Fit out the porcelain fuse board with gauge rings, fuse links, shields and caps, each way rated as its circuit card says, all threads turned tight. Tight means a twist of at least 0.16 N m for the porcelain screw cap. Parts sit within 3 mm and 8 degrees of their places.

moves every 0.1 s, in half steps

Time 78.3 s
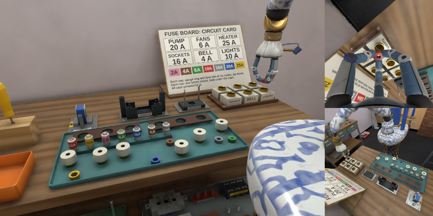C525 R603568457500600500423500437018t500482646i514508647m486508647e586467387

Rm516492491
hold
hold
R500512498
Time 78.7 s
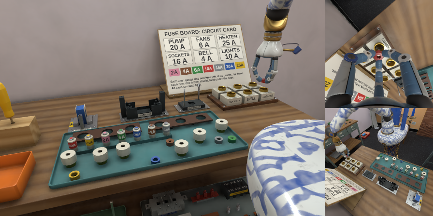C525 R603568457500600500423500437018t500482646i514508647m486508646e586466387

R501524496
R501526496
R502522498
R502518500
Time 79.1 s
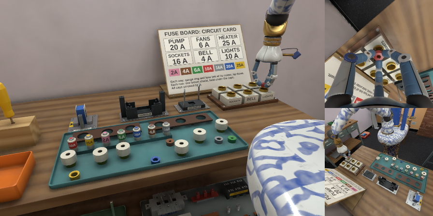C525 R603573456500600500423500437018t500482646i514508647m486508646e586468388

R500514500
hold
hold
hold
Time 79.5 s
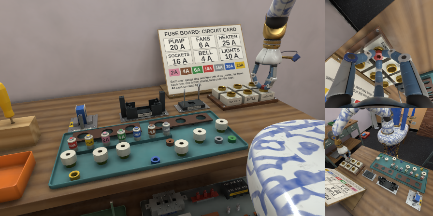C525 R603575456500600500423500437018t500482646i514508647m486508646e586469388

Rt500508497i487494494m512494494
Rt500503499i496498498m504498498
Rt500499500i501500500m499500500
Rt500499500i501501500m499501500
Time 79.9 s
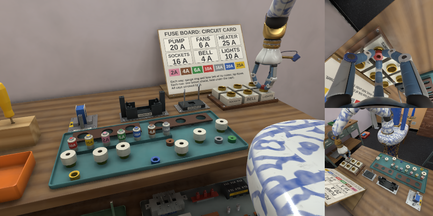C525 R603575456500600500423500437021t500481647i515509647m484509647e586469388

Rt500498500i502501500m499501500
Rt500498500i502501500m499501500
Rt500495500i506503500m495503500
hold
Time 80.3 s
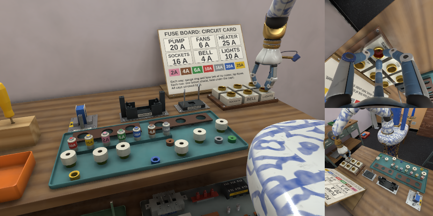C525 R603575456500600500423500437025t500478647i517510647m483510647e586469388

Rt500497500
hold
hold
hold
R500478498500496500500
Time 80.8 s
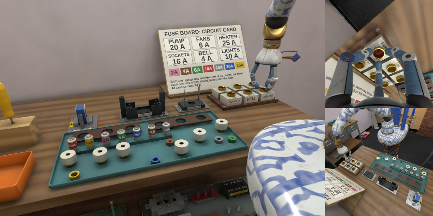C525 R603575456500600500423500436033t500475647i521512647m479512647e586469388

R496454493500492500500
R477438472500482500500
R456438449500472500500
R439454430500472500500
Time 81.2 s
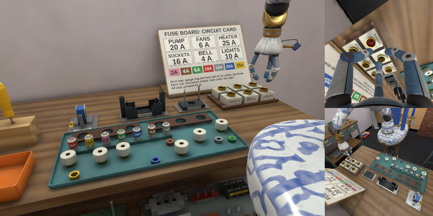C525 R597563449500600501433501426033t500475647i522512647m479512647e584459381

R431472419498476500500
R428488416498478498500
R425496414498480498500e465454446
R425498412498478500500e467458446
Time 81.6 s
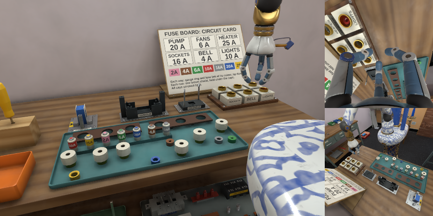C525 R582560432501600501445501417033t500475647i522512647m479512647e578446369

R427500414498478500500
R427500414498478500500
R427500414498478500500
R427500414498480500500
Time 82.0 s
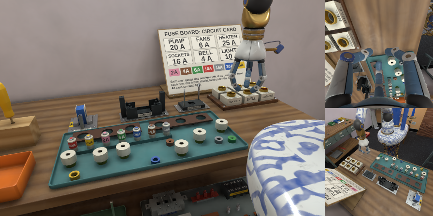C525 R566560414500600501459501409033t500475647i522512647m479512647e573439358

R428504416498482500500
R428508416498482500500
R428512416498480500500
R430520417498478500500
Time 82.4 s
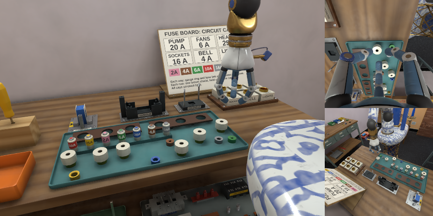C525 R551562397500600501472501404033t500475647i522512647m479512647e569435349

R435530420498474500500
R444544435498472500500
R459552454500472500500e461518517
R478548474500478502500e468520522
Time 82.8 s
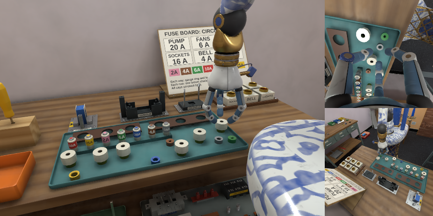C525 R540572384501600500491500400033t500475647i522512647m479512647e562437349

R492534490498486502500
R500520498
R500510502
R500504500
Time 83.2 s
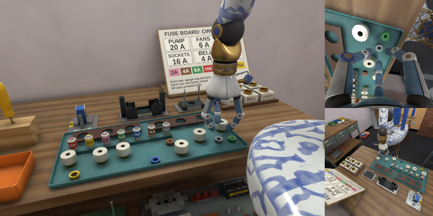C525 R540575384500600500495500400033t500475647i522512647m479512647e559439352

hold
hold
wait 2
R502520500
R502538500
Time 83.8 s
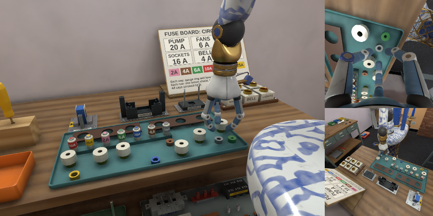C525 R540577384500600500495500400033t500475647i522512647m479512647e559440354

R502544500
R500538500t500503500i497499500m503498500
R500530500t500505500i495498500m505497500
R500520500t500505500
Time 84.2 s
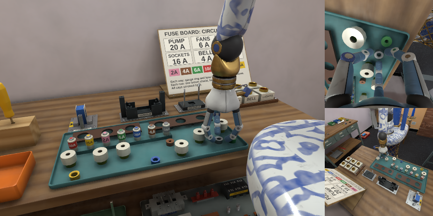C525 R540585384500600500495500400029t500478647i520511647m481511647e555445360

R500510500t500505500i495497500m505497500
Rt500505500i495497500m505497500
Rt500505500i495497500m505497500
Rt500503499i496497498m504497498
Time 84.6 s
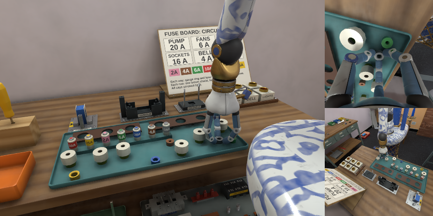C525 R540587384500600500495500400021t500482647i516510648m484509648e555446361

Rt500507496i490494494m510494494
R500496500t500511493i485491490m515491490
R500488500t500512494i485492491m515491491
R502468500500502500500
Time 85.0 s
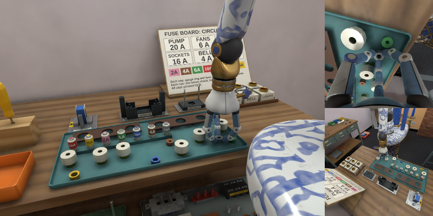C525 R540586384500600500495500400018t500483646i515508646m486508646e555445360

R503448503500508500500m514492492
R508426517500516500500
R516414535500522498500
R525418558500524498500
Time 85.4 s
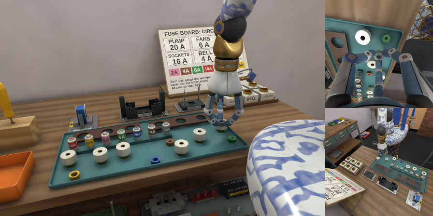C525 R541574386500600500487500401018t500483646i515508646m486508646e562438351

R532434577500524500500e526488488
R537454592500524500500
R541470599500522500500
R544484603500518500500
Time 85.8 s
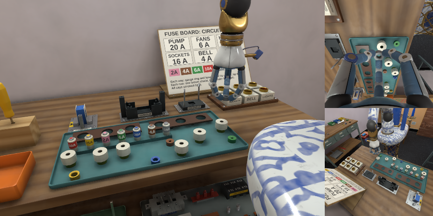C525 R548561402500600500470500404018t500483646i515508646m486508646e567437352

R544492603500516500500
R542498603500514500500
R542502603502514500500
R544506603502514500500
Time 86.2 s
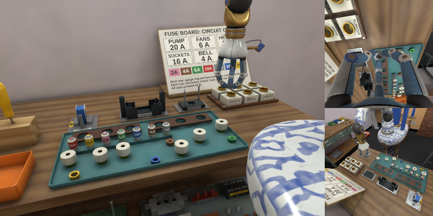C525 R558560427500600499459499409018t500483646i515508646m486508646e569444365

R543510599502516500500
R537518590502520500500e501554557
R529526573502522500500
R516530546502518500500
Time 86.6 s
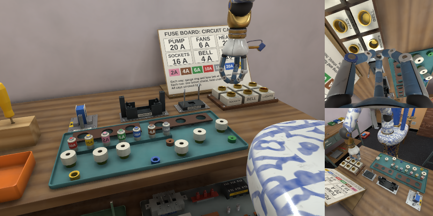C525 R566563443500600499449499414018t500483646i515508646m486508646e570456377

R509528521502512500500
R503518503502506500500
R500510500
hold
